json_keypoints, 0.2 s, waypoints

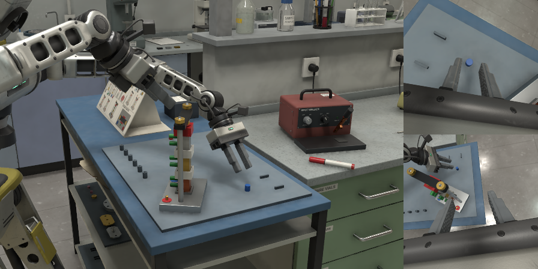R 477 -119 340, 56 39 -73, 57 -82 0, 58. L 658 136 76, 46 -46 -76, -70 -71 1, 31. Base. Camera 627 -1059 607, -6 94 -34, 100 7 0
{"right": {"points": [409.2, -166.4, 427.6, 454.7, -87.5, 340.4, 498.9, -151.4, 340.2]}, "left": {"points": [603.3, 191.3, 167.6, 640.0, 117.7, 76.5, 675.9, 154.0, 76.0]}, "base": [0.0, 0.0, 0.000]}

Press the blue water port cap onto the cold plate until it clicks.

{"right": {"points": [391.8, -200.1, 424.0, 453.0, -127.6, 340.9, 486.7, -197.7, 340.9]}, "left": {"points": [604.3, 189.8, 164.9, 640.8, 116.3, 73.8, 676.9, 152.5, 73.3]}}
